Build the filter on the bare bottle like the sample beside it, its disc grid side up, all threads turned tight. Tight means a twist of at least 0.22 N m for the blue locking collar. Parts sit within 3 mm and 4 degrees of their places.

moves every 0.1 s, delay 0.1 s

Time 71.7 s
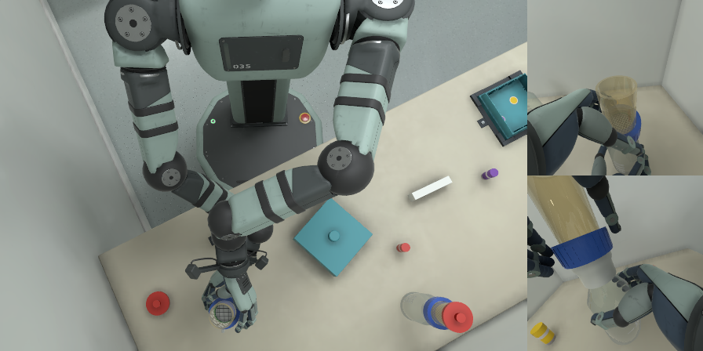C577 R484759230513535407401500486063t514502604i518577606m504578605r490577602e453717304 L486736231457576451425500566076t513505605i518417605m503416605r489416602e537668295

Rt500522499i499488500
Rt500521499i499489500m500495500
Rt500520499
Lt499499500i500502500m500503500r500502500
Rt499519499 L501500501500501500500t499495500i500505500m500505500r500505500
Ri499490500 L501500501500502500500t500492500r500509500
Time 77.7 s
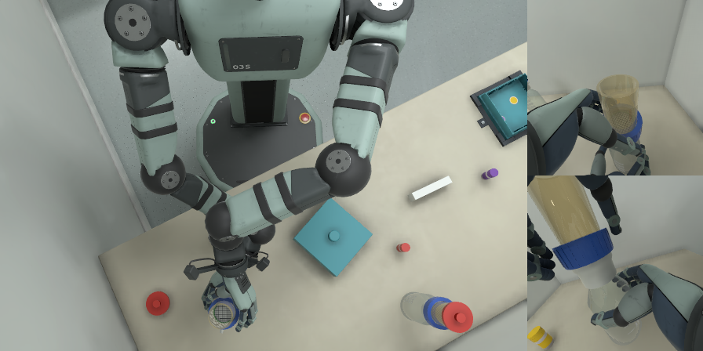C577 R484759230512535407401500488063t513502604i518577606m503578605r489577602e453715302 L486737231458576451424500565076t512505605i518417606m503417605r489416603e537670295

R501499502
L500499501500501500500t500497500i500503500m501504500r500503500
L500499501500502500500t500493500i500504500m501505500r500507500
L501499501500503500500i500504500r500509500
Li500504500m500505500r500504500
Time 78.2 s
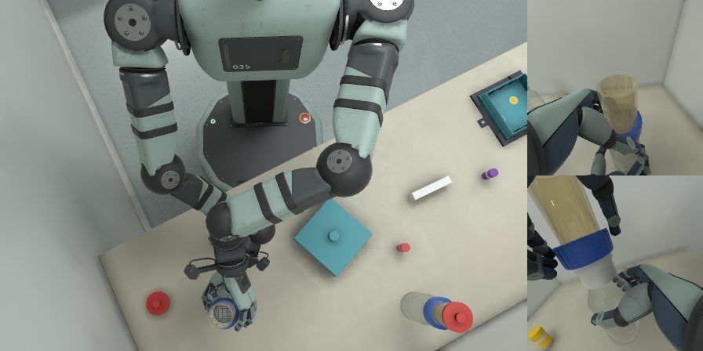C577 R484759230512535407401500488063t513502604i518577606m503578605r489577602e453715302 L486737232457576451425500566070t512502605i518420606m504420605r489419603e538670295

L501499501500502500500t500497500i500504500m500505500r500503500
R500499502500499499500 L500499501500503500500t500501500i500504500
R499499501500489499500 L501499500500512500500t500492500r500504500
R497499500500475500500 L501499499499525500500t501477499i500510500m500505499
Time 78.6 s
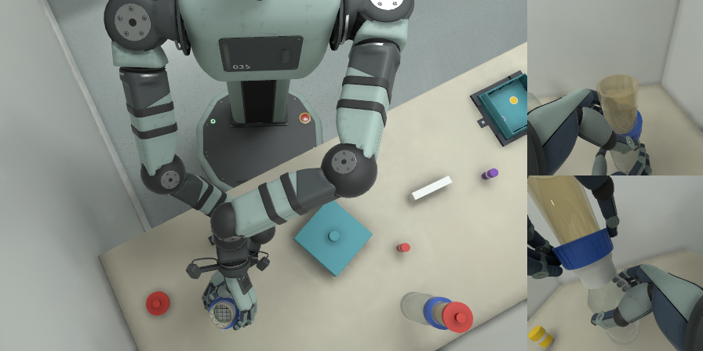C577 R484759230512535407401500487063t513502604i518577606m503578605r489578602e453715302 L486737231456576453427500569063t513499605i518424606m504424605r489425603e540669295

R496499498499464500500t499523498i500487500 L502499499500535500500t502465495i499517500m500509499
R496498498499457499500 L502499498500541500500t501469496
R496497498499454499500t499522499m501494500 L500499498500544500500t501473496i499517499m500511499r500504499e538494502
R497498498500452499500t500521499i499488501 L500498498499546500500t500477497i500516499m500511499
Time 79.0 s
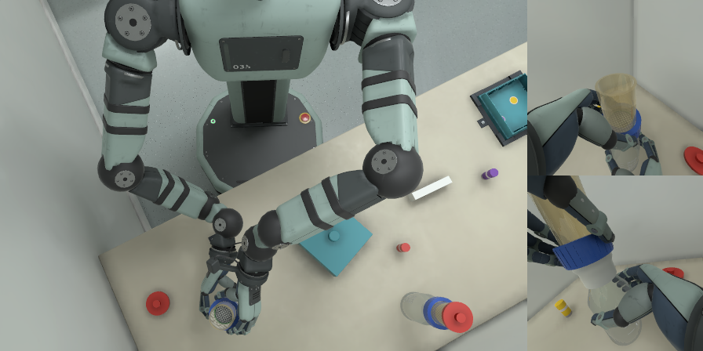C577 R484759229553535423418499443063t513502604i518577606m503578605r489577602e427712304 L486737231439576478466500594059t513494605i518423606m503423605r489427603e557662293

R498498499501461499500t500520499i499489501 L500498499499537500500t500479498i500514500m501510499
R498499500501475500500 L501499500499524500500t501481498i500511500m501508499r501503500
R499499500500483500500t500522499i500488500m500494500 L500498501499516501500t500483499i499509500m501507500
R499499499500485500500t500523499i500487500 L500498501499514501500t499485499i499508500m500506500
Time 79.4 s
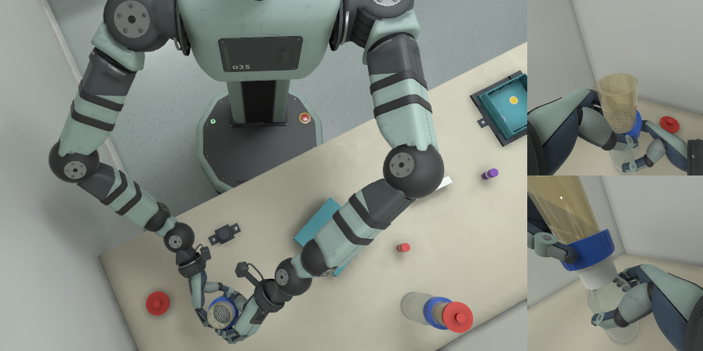C577 R484759229586535462460500408064t513502604i517577606m504578605r489577602e412702306 L486737231437577512518500598059t513496605i518424605m503425605r489428602e564663294

R499499499500485500500 L500498500500514500500t499487500i500507500m500505500r500502500
R500499499500485500500i499488500 L500499500500514500500t499488500r500501500
R500499499500483500500 L500499500500516500500i500507500m501505500
R501499498500479500500 L500499500499520500500
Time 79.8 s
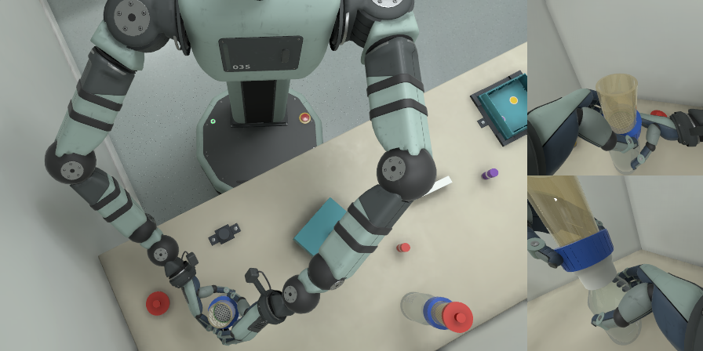C577 R484759229592535482481500402063t512501604i518577606m504578605r489577602e412700304 L485737231441576525539500592060t512497605i518424605m503424605r489428602e561667293

R501499497500477500500 L499499500499523500500t500486500
R501499499500482500500 L500499501500518500500
hold
R501499502500498500500
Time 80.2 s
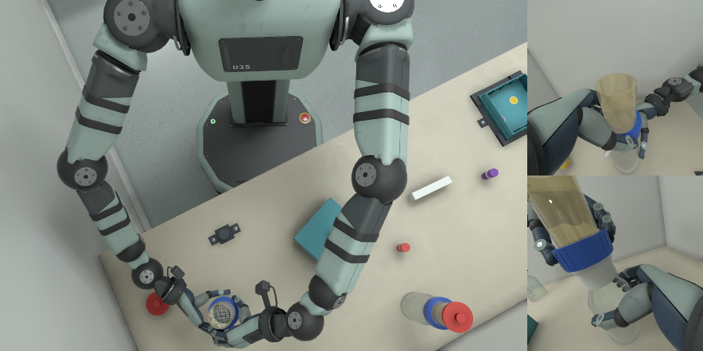C577 R483759229593535510511500401063t512501604i518576606m504578605r489577602e418701301 L485737231450577541564500577060t513496605i518424605m503424605r489428602e552677293

Rt502524499
hold
Lt499486500i500508501
R501499501501501500500t503535495i499482499m500491499r500494500 Lt500493500i500504500m500503500r500501500
